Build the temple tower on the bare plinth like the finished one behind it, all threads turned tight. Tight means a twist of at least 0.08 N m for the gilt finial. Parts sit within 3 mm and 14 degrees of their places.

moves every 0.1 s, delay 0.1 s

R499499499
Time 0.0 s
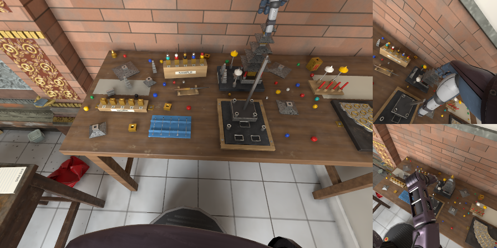C557 R544544349500600500514500599081t513490603i518589604m503590605r489590602l476588586e585502274 E508557

Rm500499500
Ri498500500m500484499r500491501l500498501
Ri496500500m500463488r500464495l502480506
Ri496500500m501453468r502446473l505455497
Ri497500500m502464463r502456456l506448473
Rm501484473l503467461
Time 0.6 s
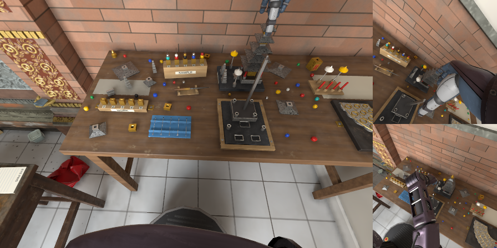C557 R544544349500600500514500599065t513490603i514589604m504545585r490543588l479554589e585502274 E508557

Rm501496488l502489470
Rm500499494l500500486
Rm500500496r500501496l501500496
Rr500500498 B501501504
Rr500500498l500500499 B505503516
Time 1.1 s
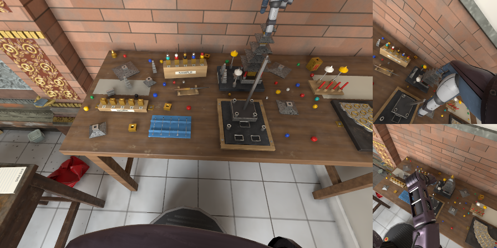C557 R544544349500600500514500599061t513489603i513589604m505537563r491533558l482532552e585502274 E508557

R498500500r500500499 B511505532
B516508548
Rl500501499 B519510560
Rr500501499 B522512568
B524513573
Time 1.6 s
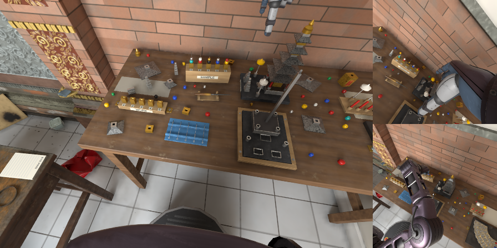C557 R544544349500600500514500599061t513489603i513589604m505537563r491533556l482533550e585502274 E508557

B524514574
B522513570
B520511563
B516509552
B512506538
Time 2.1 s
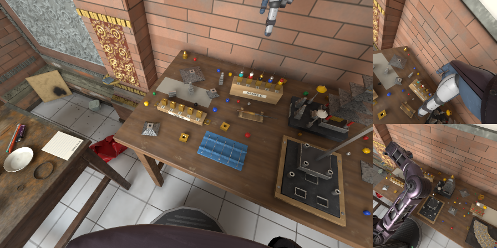C557 R544544349500600500514500599061t513489603i513589604m505537563r491534556l482533550e587502271 E508556

B507504521
hold
hold
hold
hold
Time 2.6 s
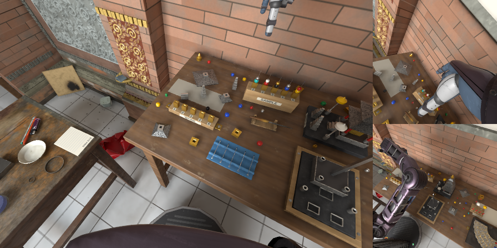C557 R544544349500600500514500599061t513489603i513589604m505537563r491534556l482533550e585502274 E508557

hold
hold
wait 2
E493498
E472493
E440485
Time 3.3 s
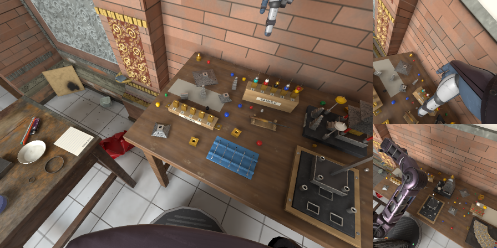C557 R543544349500600500514500599061t513489603i513589604m505537563r491534556l482533550e585502274 E508556

E405476
E381469
E371467
E381469
E406476
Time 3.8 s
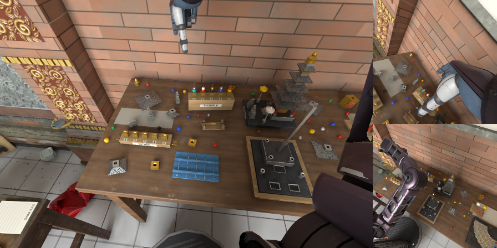C549 R480546354500600500462500593061t513489603i513589604m505537563r491534556l482533550e553504309 E478549

E442485
hold
hold
hold
hold
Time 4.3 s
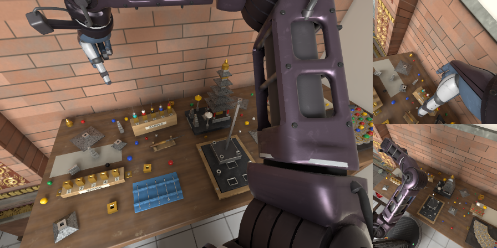C545 R449548343500600500440500580061t513489603i513589604m505537563r491534556l482533550e531506319 E463545

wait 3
R498500497498501501500
R496502492494502503500
R492505485489503507500e501502502
R488507477483506511500e502503502
R485507471476509513500e502504503
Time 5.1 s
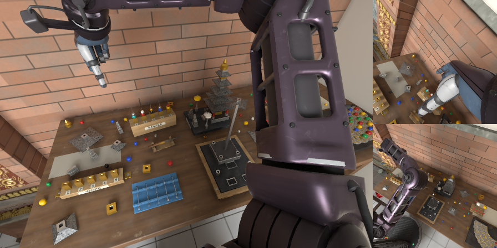C545 R446549339493599490442505581061t513489603i513589604m505537563r491534556l482533550e531506320 E463545

R482505464469512515500e502507505
R480501459462515517500e503508505
R478496456456519518500e504509506
R477489456449523517500e504510507
R478482459442526514500e504511507
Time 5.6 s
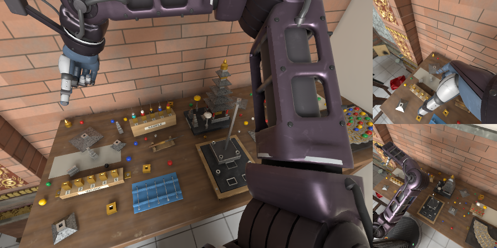C545 R436549321464576447455536582061t513489603i513589604m505537563r491534556l482533550e531509322 E463545

R478476464435530512500e504512507
R480471474430532508500e505513508
R482469486424534503500e505514508
R484472499420535499500
R487479511417535495500
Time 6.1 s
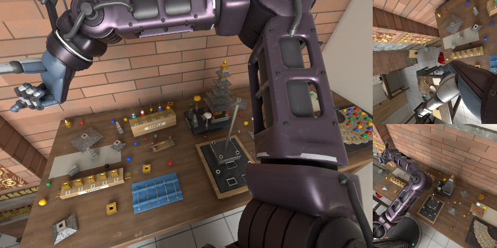C545 R425535306421492439474594521061t513489603i513589604m505537563r491534556l482533550e533514325 E463545

R491488520414535491500
R495500527412534488500
R499513528412533486500
R503526527414532485500
R508535522416532484500
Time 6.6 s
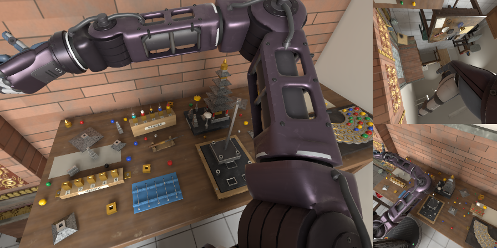C545 R420531320407483531464542417061t513489603i513589604m505537563r491534556l482533550e535522329 E463545

R512542515419531483500
R516546507424530482500
R519547499429530482500
R522545492435529481500
R523542487440528481500
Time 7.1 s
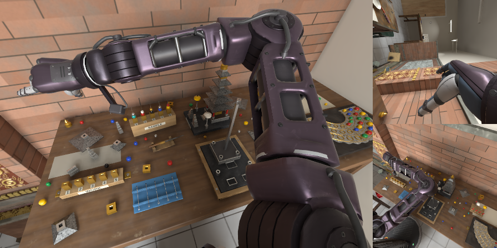C545 R429557326444575534418454466061t513489603i513589604m505537563r491534556l482533550e538529331 E463545

R523536483448526481500
R521530481456524482500
R520524481463520484500
R517519483470517486500
R514514485477513488500
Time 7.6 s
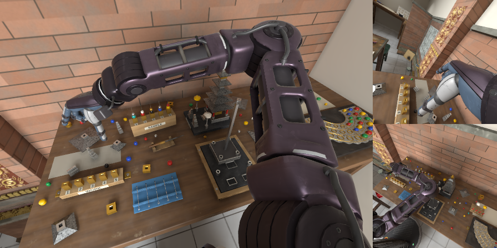C545 R440573318472594483407478530061t513489603i513589604m505537563r491534556l482533550e540531332 E463545

R510510488484509491500
R506505493491505494500
R502502497496502497500
hold
hold
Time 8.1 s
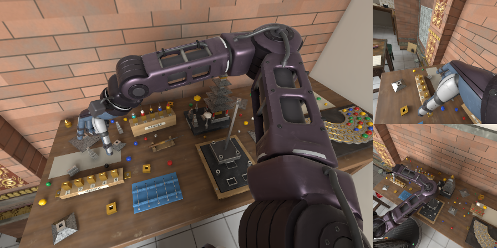C545 R445577313480591462412500547061t513489603i513589604m505537563r491534556l482533550e541532332 E463545

hold
hold
hold
R499499497
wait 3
R499500499502498500500t500510501i500490501
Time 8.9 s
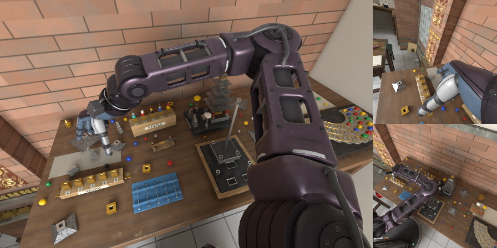C545 R445577312481591462411500546061t513489603i513589604m505537563r491534556l482533550e540532332 E463545

R497502499503495500500t500512501i500489501
R493505500506491500500t500514501i500486501
R489508501508487499500t500512500i500487500
R486512502510485499500t500506500i500494500
R484515502511483500500t500505500i500495500
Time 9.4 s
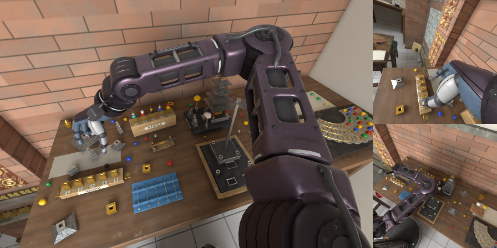C545 R441580313487594470405497531034t513507605i513570605m505537563r491534556l482533550e535533333 E463545

R482516503511483500500t500503500i500497500
R481517503511483500500t501515499i501485499m500500498r500500498l501500499
R480517503512484501500t500502500i500496500m501500500r501500500l501500500
R480518502512484501500i500503500r500500501
R481518502512484501500i499507500m500500501r500500501
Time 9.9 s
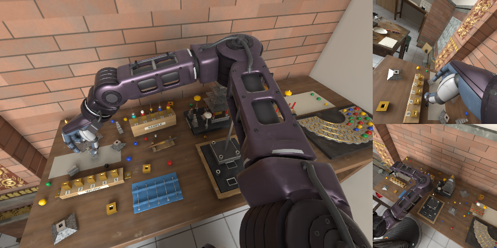C545 R433588316493598484400493504022t513515604i513561605m505537562r492534555l482533550e526537334 E463545

R481519502511483502500
R481518503511483502500
R481519503511484503500
R480519503512484503500
R481519502512484503500
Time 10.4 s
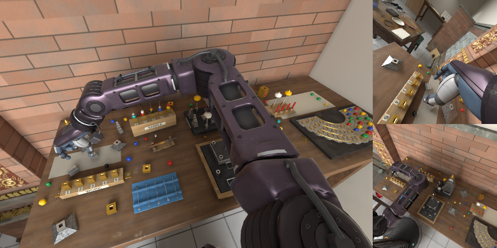C545 R424598318492600501404492474029t513511605i513567605m505537562r492534556l482533550e515544333 E463545

R481519502511484504500
R481519502511484504500
R482519503511484505500
R482519502512483505500
R483519502512483505500e484516494
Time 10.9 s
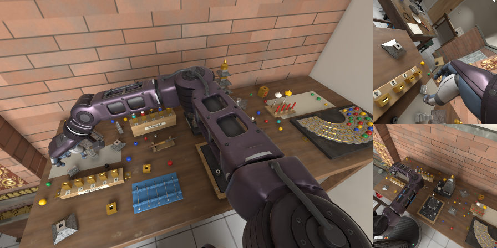C545 R414608320483597516415494447029t513511605i513567605m505537562r492534556l482533550e506553332 E463545

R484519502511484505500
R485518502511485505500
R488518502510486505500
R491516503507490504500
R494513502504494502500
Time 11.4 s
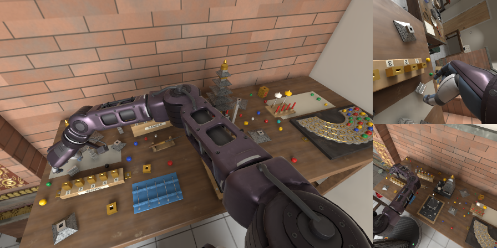C545 R407617322469591527432499426029t513511605i513567605m505537562r492534556l482533550e499562329 E463545

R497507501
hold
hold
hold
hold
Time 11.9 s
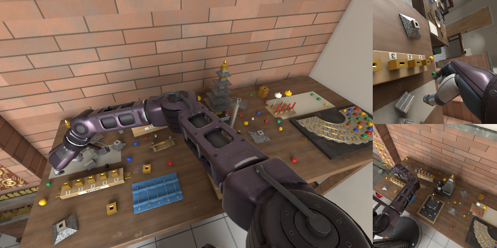C545 R405620323468590528435500424029t513511605i513567605m505537562r492534556l482533550e498566327 E463545

R505498501
R511497504
R521495508500501500500
R527495509
R526496509500501500500e525491510
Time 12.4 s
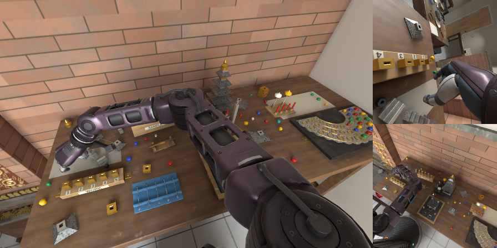C545 R411619326468590528434500425029t513511605i513567605m505537562r492534556l482533550e502565329 E463545

R520498507500501499500e518494506
R510502505500501499500e509498503
R502506503e502504500
R499506501e499505499
hold
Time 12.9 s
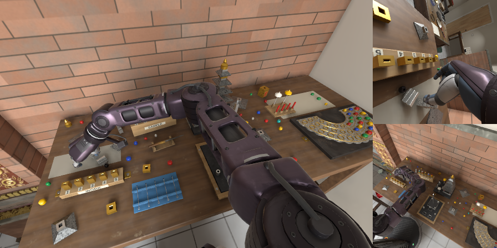C545 R418619329469591528433500426029t513511605i513567605m505537562r492534556l482533550e509563332 E463545

hold
hold
hold
R504497500500502499500
R510494501500504498500
R516493503501504496500
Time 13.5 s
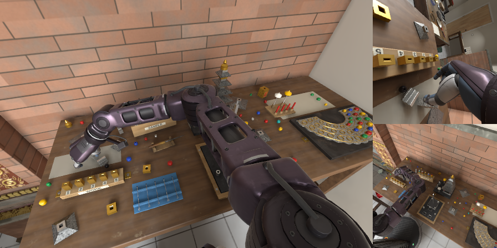C545 R418620329469591528433500426029t513511605i513567605m505537562r492534556l482533550e510564332 E463545

R520493504502504494500
R519497504501502498500
R514500503499501504500
R508505503499500506500
R502507502
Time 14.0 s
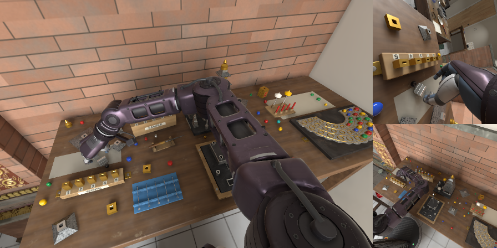C545 R427618332472591530429502430029t513511605i513567605m505537562r492534556l482533550e519562334 E463545

hold
hold
hold
hold
hold
R498505501
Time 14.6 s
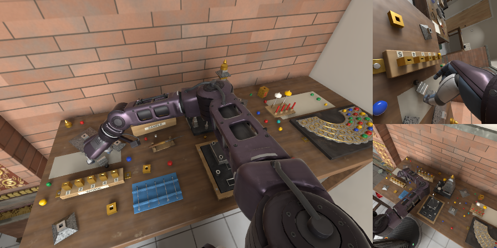C545 R427620332471591530429500430029t513511605i513567605m505537562r492534556l482533550e519563334 E463545

R495512502
R494517503
R493518504500500501500
R494515504
R496512502
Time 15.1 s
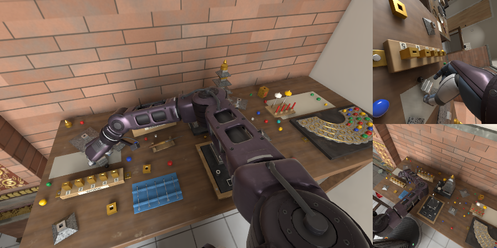C545 R424627334470590530429500430029t513511605i513567605m505537562r492534556l482533550e515568332 E463545

Re496500500
hold
R500499499
hold
Rt500506500i500495500
hold
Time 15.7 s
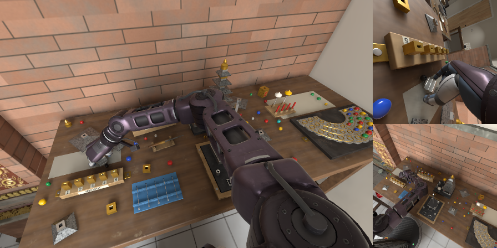C545 R424628335470590530429500430029t513511605i513567605m505537562r492534556l482533550e515568332 E463545

Rt500506500i500495500
Rt500505500i500496500
Rt500504500i500496500
Rt500504500i500496500
Rt500505500i500496500
